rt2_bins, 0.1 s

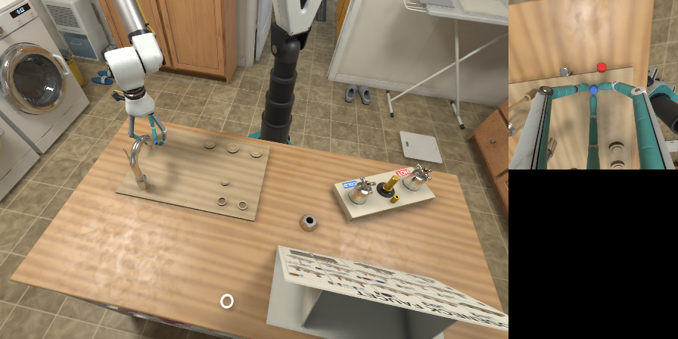R 78 -633 21, 0 0 -100, -13 99 0, 22, tips 0 -17 199, 16 9 199, -15 9 199. Base. Camera 756 -696 698, -47 35 -81, 55 84 5

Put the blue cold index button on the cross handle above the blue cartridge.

0 128 128 128 128 128 128 235 128 129 128 128 128 128 129 128 128 128 128 128
